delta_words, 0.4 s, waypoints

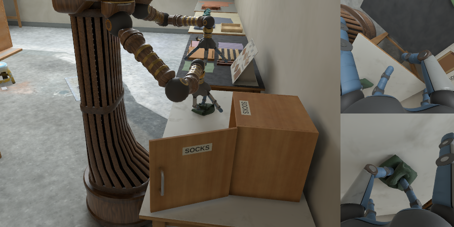R 204 817 1679, 14 97 21, 55 -25 80, 31, tips 0 -27 178, 137 0 165, 1 23 176, -137 0 165. L 268 676 2108, 0 100 0, 18 0 98, 40, tips 0 30 179, 146 0 158, 0 -29 179, -145 0 158. Base. Camera 1655, 1 46 89, 100 -2 0

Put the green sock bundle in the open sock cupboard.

R left 1 up 2 near 3 tipnear 6 tipleft 4 open 30t500487501i508500492m500517502r492500494 L close 1t500500500i500500500m500500500r500500500 B500500500
